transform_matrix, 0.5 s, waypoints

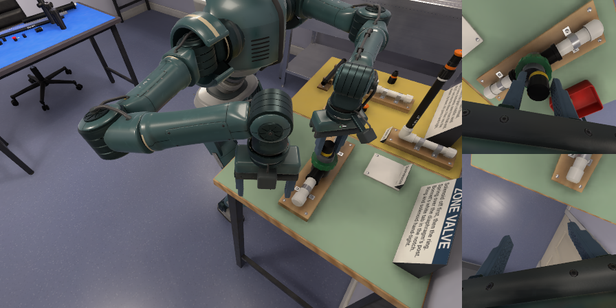R 379 -387 182, 0 0 -100, 81 59 0, 86. L 419 -157 130, 0 1 -100, -69 -72 0, 38. Base. Camera 522 -623 638, -44 45 -77, 76 65 -6
right matrix: -0.588 0.809 -0.001 0.379 0.809 0.588 0.000 -0.387 0.001 -0.001 -1.000 0.182; gripper: 0.086
left matrix: 0.722 -0.692 -0.005 0.419 -0.692 -0.722 0.008 -0.157 -0.009 -0.002 -1.000 0.130; gripper: 0.038
base: 0.000 0.000 0.000

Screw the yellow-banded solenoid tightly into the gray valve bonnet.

right matrix: -0.589 0.808 -0.001 0.379 0.808 0.589 0.000 -0.387 0.000 -0.001 -1.000 0.182
left matrix: 0.939 0.343 -0.002 0.419 0.343 -0.939 0.009 -0.157 0.002 -0.009 -1.000 0.131
